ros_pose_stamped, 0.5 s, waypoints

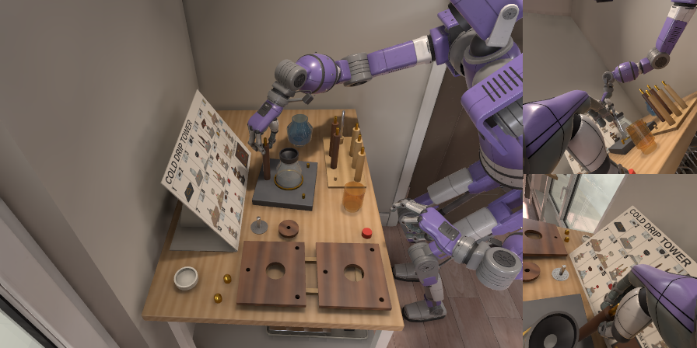R 659 50 153, 2 1 -100, 79 61 2, 16, tips 14 29 125, 24 59 126, 6 59 126, -10 41 63. L 294 283 95, 58 -53 -62, -46 42 -78, 73, tips 15 -3 125, 24 -91 126, 6 -90 125, -10 -40 66. Base. Camera 581 892 827, 8 -73 -68, -100 -6 -5
right_pose: {position: {x: 0.6591, y: 0.0501, z: 0.1529}, orientation: {x: 0.440, y: 0.898, z: 0.009, w: 0.005}}
right_gripper: {position: 0.0157}
right_thumb: {thumb_x: 0.0145, thumb_y: 0.0286, thumb_z: 0.1246}
right_index: {index_x: 0.0244, index_y: 0.0595, index_z: 0.1263}
right_middle: {middle_x: 0.0062, middle_y: 0.0590, middle_z: 0.1256}
right_ring: {ring_x: -0.0099, ring_y: 0.0405, ring_z: 0.0626}
left_pose: {position: {x: 0.2941, y: 0.2829, z: 0.0951}, orientation: {x: -0.363, y: 0.824, z: -0.398, w: 0.174}}
left_gripper: {position: 0.0726}
left_thumb: {thumb_x: 0.0152, thumb_y: -0.0029, thumb_z: 0.1246}
left_index: {index_x: 0.0241, index_y: -0.0906, index_z: 0.1257}
left_middle: {middle_x: 0.0064, middle_y: -0.0902, middle_z: 0.1254}
left_ring: {ring_x: -0.0100, ring_y: -0.0404, ring_z: 0.0661}
base: {forward: 0.0000, left: 0.0000, turn_left: 0.000}

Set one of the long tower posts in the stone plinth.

right_pose: {position: {x: 0.6589, y: 0.0502, z: 0.1544}, orientation: {x: 0.440, y: 0.898, z: 0.011, w: 0.006}}
right_gripper: {position: 0.0192}
right_thumb: {thumb_x: 0.0144, thumb_y: 0.0273, thumb_z: 0.1248}
right_index: {index_x: 0.0243, index_y: 0.0610, index_z: 0.1263}
right_middle: {middle_x: 0.0062, middle_y: 0.0602, middle_z: 0.1257}
right_ring: {ring_x: -0.0099, ring_y: 0.0405, ring_z: 0.0633}
left_pose: {position: {x: 0.2941, y: 0.2829, z: 0.0952}, orientation: {x: -0.363, y: 0.824, z: -0.398, w: 0.174}}
left_gripper: {position: 0.0731}
left_thumb: {thumb_x: 0.0153, thumb_y: -0.0030, thumb_z: 0.1246}
left_index: {index_x: 0.0241, index_y: -0.0908, index_z: 0.1257}
left_middle: {middle_x: 0.0063, middle_y: -0.0899, middle_z: 0.1254}
left_ring: {ring_x: -0.0100, ring_y: -0.0404, ring_z: 0.0662}
